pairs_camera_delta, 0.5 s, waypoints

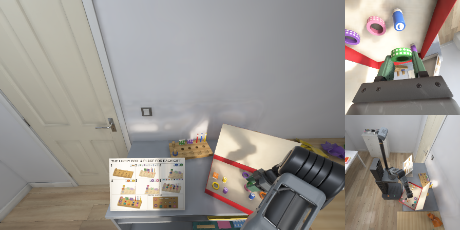R 452 401 665, -47 66 58, -43 40 -81, 43. Base. Camera 808, 0 -85 -53

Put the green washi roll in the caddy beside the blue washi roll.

position x=-144 y=-82 z=+98 rotation rx=-9.0 ry=+1.0 rz=-0.5 grip=-5 | base forward=+0 left=+0 turn_left=+0.0
